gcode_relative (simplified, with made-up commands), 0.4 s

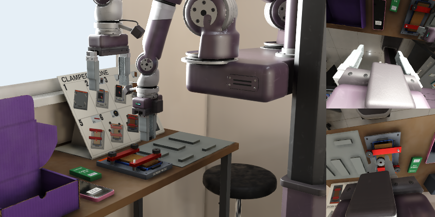R 374 52 106, 0 -1 -100, -11 99 -1, 24. L 310 271 303, 0 0 -100, 0 -100 0, 94. Base. Camera -544 1087 497, 62 -75 -22, -77 -64 0

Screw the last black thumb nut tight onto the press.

T1 G91 G1 X-5.3 Y51.8 Z-12.5 A-0.1 B0.2 C19.2 S14.6
